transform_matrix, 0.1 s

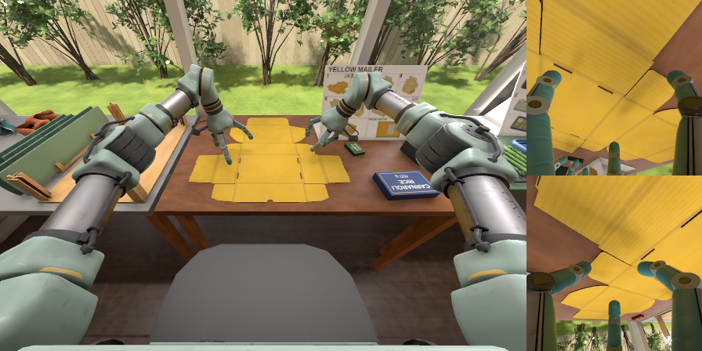R 681 -205 809, 16 38 -91, -19 92 35, 69, tips 0 -43 146, 37 22 146, -37 22 146. L 651 120 809, 2 -24 -97, 50 84 -20, 142, tips 0 82 147, 71 -41 147, -71 -41 147. Base. Head 0 46. Camera 107 -1 1218, 69 0 -72, 0 -100 0
right matrix: -0.968 -0.195 0.157 0.681 -0.124 0.918 0.377 -0.205 -0.217 0.345 -0.913 0.809; gripper: 0.069; thumb: 0.000 -0.043 0.146; index: 0.037 0.022 0.146; middle: -0.037 0.022 0.146
left matrix: -0.863 0.505 0.017 0.651 0.486 0.840 -0.242 0.120 -0.136 -0.201 -0.970 0.809; gripper: 0.142; thumb: 0.000 0.082 0.147; index: 0.071 -0.041 0.147; middle: -0.071 -0.041 0.147
base: 0.000 0.000 0.000
head: 0.001 0.803

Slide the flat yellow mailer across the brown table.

right matrix: -0.969 -0.193 0.155 0.681 -0.123 0.919 0.375 -0.205 -0.215 0.344 -0.914 0.806
left matrix: -0.863 0.505 0.017 0.652 0.486 0.840 -0.242 0.119 -0.136 -0.201 -0.970 0.807
